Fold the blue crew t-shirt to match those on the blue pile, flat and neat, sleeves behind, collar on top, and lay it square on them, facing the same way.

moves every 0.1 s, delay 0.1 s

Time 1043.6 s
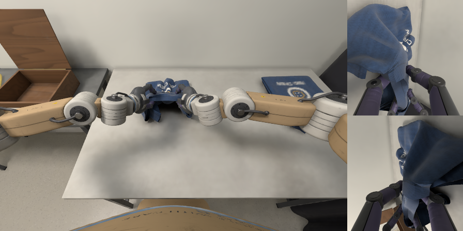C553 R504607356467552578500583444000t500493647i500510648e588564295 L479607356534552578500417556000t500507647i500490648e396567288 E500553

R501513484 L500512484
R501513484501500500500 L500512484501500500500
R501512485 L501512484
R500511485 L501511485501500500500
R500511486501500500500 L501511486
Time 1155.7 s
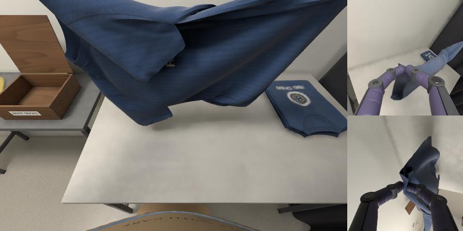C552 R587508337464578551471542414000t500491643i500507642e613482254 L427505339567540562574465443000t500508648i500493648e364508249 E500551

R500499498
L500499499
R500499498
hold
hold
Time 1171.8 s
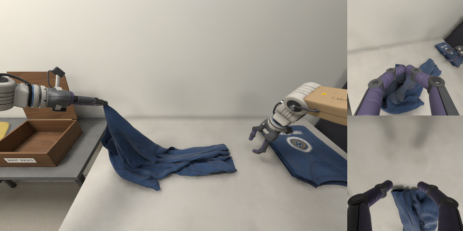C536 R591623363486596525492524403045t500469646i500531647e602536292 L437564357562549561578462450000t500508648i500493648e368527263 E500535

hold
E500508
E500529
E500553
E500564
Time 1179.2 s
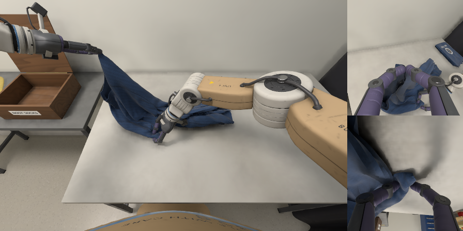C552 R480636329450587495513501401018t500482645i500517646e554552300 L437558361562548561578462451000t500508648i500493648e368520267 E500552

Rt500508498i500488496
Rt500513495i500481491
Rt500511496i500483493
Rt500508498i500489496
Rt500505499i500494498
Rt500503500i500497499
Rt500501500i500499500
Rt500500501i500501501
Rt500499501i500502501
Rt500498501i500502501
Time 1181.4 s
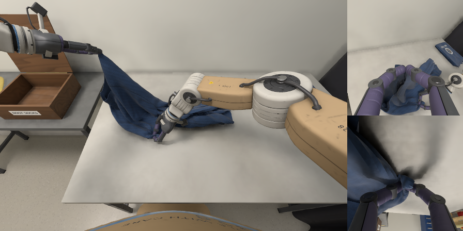C552 R480637329451587494513501401000t500490643i500507644e554552300 L437558361562548561578462451000t500508648i500493648e368520267 E500552

R509482499 L501492496501500500500
R510481498 L501492496
R510478498 L501491496501500500500
R511479499 L501491496501500500500
R511477500 L501491496
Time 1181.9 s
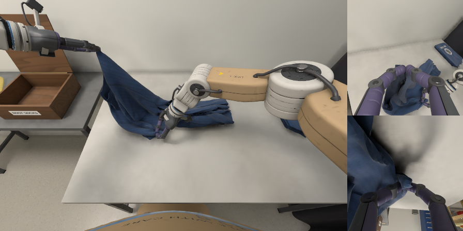C552 R484630328451587494513501401000t500490643i500507644e561547302 L437555360562548562578463450000t500508648i500493648e368520265 E500552

R511477499 L501491496501500500500
R511476499 L501491496
R512475500 L501490496502500500500
R515471501501501501500 L502486496503500500500
R519467502503503501500 L503482496503500500500
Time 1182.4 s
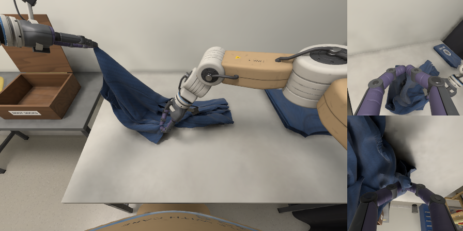C552 R489618329451587494513501401000t500490643i500507644e568539303 L437551358562547563578463450000t500508648i500493648e367519264 E500552

R522465502505504501500 L504480496503500500500
R522464502505503501500e526478497 L504479497504500500500
R522463503505503501500e525476495 L503478497505500500500
R522463503505504501500 L502478496505500500500
R524461503505504501500 L503477496504500500500
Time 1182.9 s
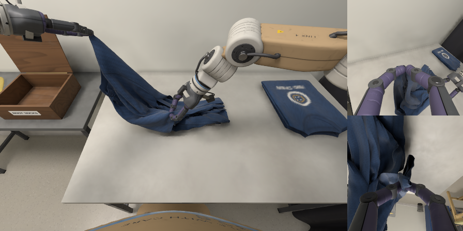C552 R500599331449586505507509401000t500490643i500507644e583528302 L438541357562542566578467447000t500508648i500493648e366517262 E500552

R524460503505504501500 L504477496504500500500e502491498
R524460503505504501500 L504476496505500500500
R524460503505504501500 L504476495505500500500
R525458504506504501500 L504475496505500500500
R526458504506505501500 L504476496505500500500
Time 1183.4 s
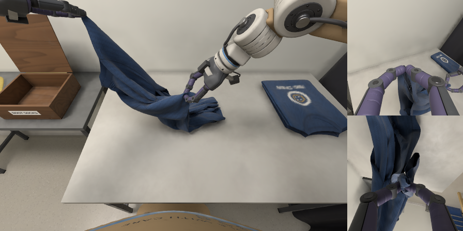C552 R512578334448584517498519402000t500490644i500507644e596518296 L439529356562536569578471445000t500508648i500493648e366514260 E500552

R526458504506505501500 L503476496505500500500
R525458503506505501500 L503476496505500500500
R525458503506504501500 L504475496505500500500
R525457504506504501500 L504475496505500500500
R526457504506505501500i500465475e512481482 L504475496505500500500
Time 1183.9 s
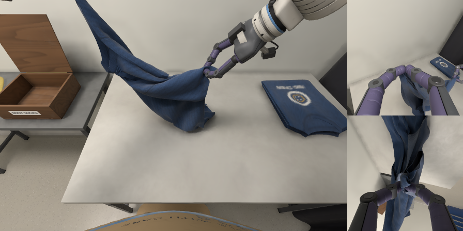C552 R524558337449580530490529405000t500490644i500507644e607509287 L440518355562531572578476442000t500508648i500493648e367511259 E500552

R525458504506505501500 L503475496504500500500
R523458503507504501500 L503475496505500500500
R521458503508504501500 L503475496505500500500
R518457503509503501500 L503473497505500500500
R514458503511502500500 L502472497505500500500
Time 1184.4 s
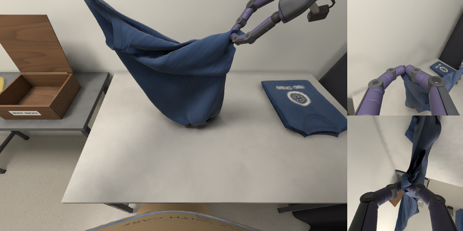C552 R537534340450574545481542411000t500490644i500507644e613501278 L442504353562524574578481440000t500508648i500493647e368508258 E500552

R513457503512502501500 L502472497505500500500
R512458503511502501500 L501473497505499500500
R512459503511502501500 L502473497505500500500e506489499
R511460503511501501500 L502473497505500499500
R512461502511501501500 L502474497504500499500
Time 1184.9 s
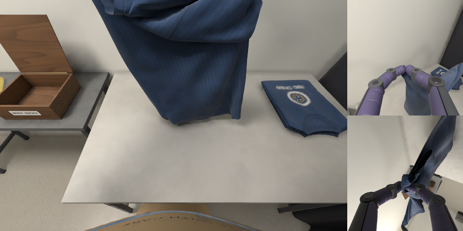C552 R544511343451563560478558422000t500490644i500507644e614495271 L443490353562518576578487439000t500508648i500493647e370503258 E500552

R512460502511502501500e500490489 L502474497504500500500
R512462502511502501500e500490489 L501474497505500500500
R511463502511502501500 L501475497505499500500
R511463503510502501500 L501476498504499500500
R510465503510502501500 L502477498504500500500
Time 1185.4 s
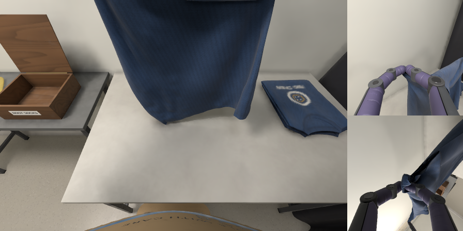C552 R550491345451549572475572435000t500490644i500507644e615490266 L443477352562511577578491438000t500508648i500494647e373499258 E500552

R509466502510501501500 L502477497504500500500
R510466502509501501500 L501478497504500500500
R510467501509502501500 L501479497504500500500
R509470501509502501500 L501479497504500500500
R508471501509501501500 L501480498503500500500
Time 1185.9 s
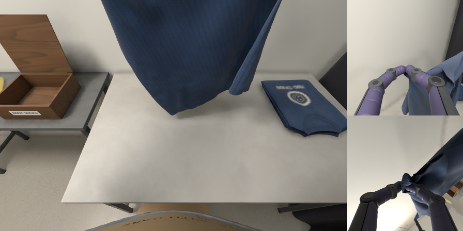C552 R555473347452536580472581448000t500490644i500507644e613486263 L444466352562506578578495438000t500508648i500494647e376495258 E500552

R508471502508501501500 L501481498503500500500
R508473502507501501500 L501482498503500500500
R508474501507502501500 L501483497504500499500
R508475501507502501500 L501484497
R506477500507501501500 L500485498503499500500
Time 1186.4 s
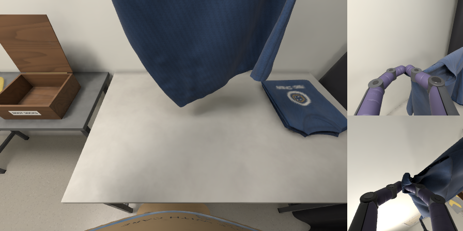C552 R559459349454524585470587460000t500490644i500507644e611484261 L444457351563502578578499437000t500508648i500494647e378492259 E500552

R504485500 L500490498
L501495498501500500500
hold
R500499498
hold
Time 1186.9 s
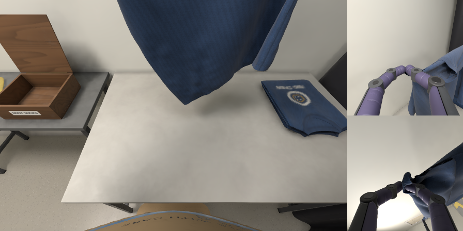C552 R561453350454518587469589465000t500490644i500506644e609482261 L445453351562500578578500438000t500508648i500494647e380490259 E500552

hold
L499499498
hold
L499499498
hold
